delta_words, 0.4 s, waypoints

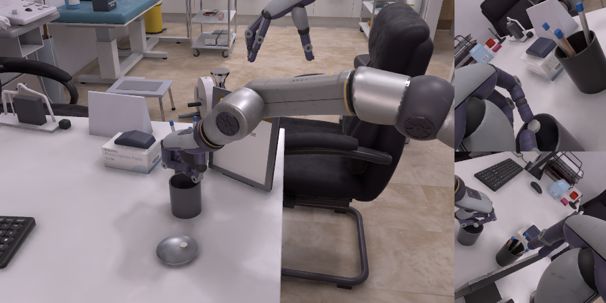R 116 267 902, 0 100 0, -100 0 4, 106, tips 16 -12 136, 28 115 137, 6 116 138, -18 116 134. L -96 495 766, -14 98 10, 78 18 -60, 0, tips 17 -37 113, 24 -62 114, 6 -33 91, -11 -29 80. Camera 1323, 0 49 87, 100 0 0

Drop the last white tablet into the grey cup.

R right 0 L right 0 open 4t500505500i501492500m500498505r500499506
